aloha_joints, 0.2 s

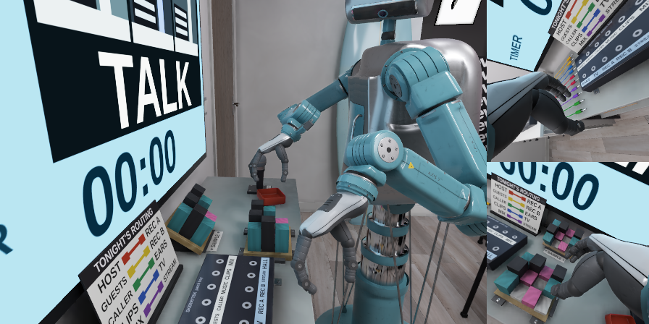R joints 63 8 -85 116 20 -91 103, 382 101 185, -1 35 -94, 100 2 0, 64, tips 15 7 124, 21 86 125, 4 86 125. L joints -20 23 45 134 19 -87 -2, 266 541 165, -14 32 -94, -92 -40 0, 58, tips 15 -10 124, 21 -83 125, 4 -84 125. Torso joints 336. Base. Camera 344 987 482, 13 -95 -27, -99 -13 -1
[-0.357, 0.399, 0.785, 2.347, 0.332, -1.510, -0.039, 0.61, 0.015, -0.010, 0.124, 0.021, -0.083, 0.125, 0.004, -0.084, 0.125, 1.101, 0.145, -1.482, 2.016, 0.349, -1.589, 1.796, 0.67, 0.015, 0.007, 0.124, 0.021, 0.086, 0.125, 0.004, 0.086, 0.125, 0.336, 0.000, 0.000, 0.000]

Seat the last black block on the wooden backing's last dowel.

[-0.357, 0.399, 0.784, 2.347, 0.331, -1.510, -0.039, 0.61, 0.015, -0.010, 0.124, 0.021, -0.084, 0.126, 0.004, -0.084, 0.125, 1.099, 0.149, -1.480, 2.025, 0.350, -1.593, 1.798, 0.67, 0.015, 0.007, 0.125, 0.021, 0.087, 0.126, 0.004, 0.086, 0.126, 0.336, 0.000, 0.000, 0.000]
